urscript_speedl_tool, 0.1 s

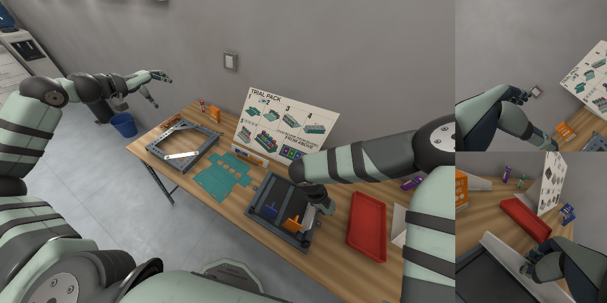R 324 552 218, 4 97 22, 85 9 -52, 0, tips 12 31 104, 20 44 105, 5 44 104, -8 36 47. L -227 264 499, 44 79 42, -47 60 -64, 81, tips 13 10 103, 18 -89 104, 3 -89 105, -11 -90 102. Base. Camera 635, 0 75 66, 100 0 0

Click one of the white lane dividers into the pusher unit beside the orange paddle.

speedl(in_tool([-0.016, 0.008, 0.014, 0.12, -0.03, 0.03]), a=5) # right
rq_move(255) # right
set_thumb([0.000, 0.000, 0.000]) # right
set_index([0.000, 0.000, 0.000]) # right
set_middle([0.000, 0.000, 0.000]) # right
set_ring([0.000, 0.000, 0.000]) # right
speedl(in_tool([0.000, 0.000, 0.000, 0.00, 0.00, 0.00]), a=5) # left
rq_move(0) # left
set_thumb([0.000, 0.000, 0.000]) # left
set_index([0.000, 0.000, 0.000]) # left
set_middle([0.000, 0.000, 0.000]) # left
set_ring([0.000, 0.000, 0.000]) # left
set_base([0.000, 0.000, 0.00])
